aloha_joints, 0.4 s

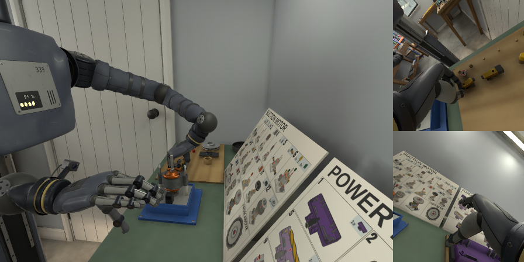R joints -30 12 -23 138 -50 -28 52, 414 -124 126, 76 11 -64, 65 -3 76, 96, tips 15 -12 123, 21 106 124, 4 106 125, -13 107 122, -28 104 102. L joints 66 44 -87 90 102 -99 -127, 410 234 20, 0 0 -100, 99 10 0, 3, tips 15 -34 124, 16 -59 125, 6 -44 72, -10 -40 64, -21 -39 58. Torso joints 752. Base. Camera 561 -421 372, -12 95 -28, 99 12 -1
[1.147, 0.768, -1.512, 1.576, 1.778, -1.735, -2.224, 0.03, 0.015, -0.034, 0.124, 0.016, -0.059, 0.125, 0.006, -0.044, 0.072, -0.010, -0.040, 0.064, -0.021, -0.039, 0.058, -0.523, 0.207, -0.393, 2.410, -0.879, -0.492, 0.904, 1.00, 0.015, -0.012, 0.123, 0.021, 0.106, 0.124, 0.004, 0.106, 0.125, -0.013, 0.107, 0.122, -0.028, 0.104, 0.102, 0.752, 0.000, 0.000, 0.000]

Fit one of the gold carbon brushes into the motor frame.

[1.161, 0.777, -1.502, 1.595, 1.791, -1.751, -2.210, 0.00, 0.017, -0.054, 0.116, 0.019, -0.040, 0.117, 0.006, -0.044, 0.068, -0.010, -0.040, 0.060, -0.021, -0.040, 0.055, -0.523, 0.207, -0.393, 2.411, -0.879, -0.492, 0.904, 1.00, 0.015, -0.012, 0.123, 0.021, 0.106, 0.124, 0.004, 0.106, 0.125, -0.013, 0.107, 0.122, -0.028, 0.104, 0.102, 0.752, 0.000, 0.000, -0.001]
